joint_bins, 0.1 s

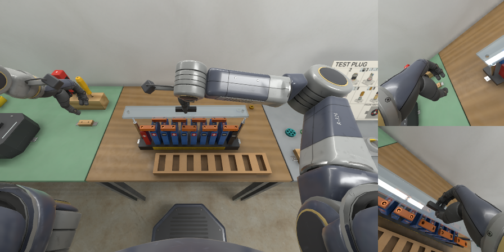R joints 14 92 -82 102 55 -95 85, 472 14 233, 1 0 -100, 100 0 1, 9, tips 14 34 125, 24 58 126, 6 59 125, -10 42 56, -22 42 51. L joints 90 96 -78 107 87 -65 20, 449 382 261, 0 0 -100, -100 0 0, 29, tips 14 -25 124, 24 -69 125, 6 -69 125, -10 -40 66, -21 -39 60. Torso joints 575. Base. Head 0 54. Camera 106 2 626, 58 0 -81, 0 -100 0

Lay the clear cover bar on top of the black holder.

130 125 125 131 125 129 129 0 128 128 128 128 128 128 128 128 128 128 128 128 128 128 128 128 128 128 128 128 128 128 78 128 128 128 128 128 128 128 128 128 128 128 128 128 128 128 128 128 128 128 128 128
